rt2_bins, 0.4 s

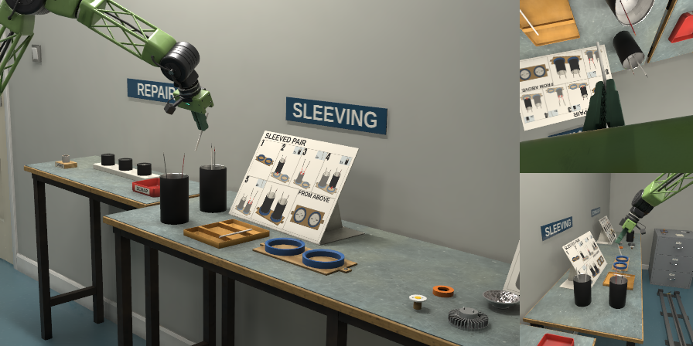R 881 -63 298, 29 42 -86, -70 70 11, 4. Base. Camera 835 -2252 627, 10 97 -21, 100 -10 1

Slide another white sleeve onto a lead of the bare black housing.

0 100 164 129 161 93 129 255 128 128 128
